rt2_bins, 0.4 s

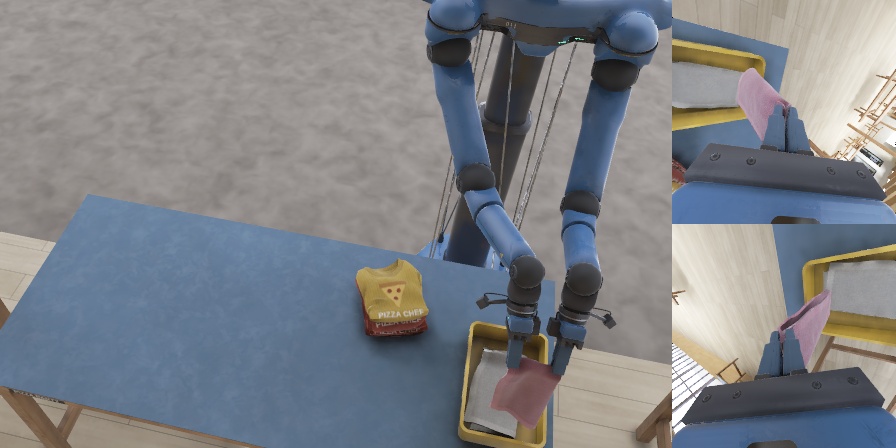R 781 48 312, 57 5 -82, -82 1 -57, 7. L 777 151 315, 58 -5 -81, 82 3 58, 7. Base. Camera 1591 -233 1691, -63 -12 -77, -20 98 1

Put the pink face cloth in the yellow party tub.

0 128 128 102 128 128 128 241 128 128 102 128 128 128 241 128 128 128
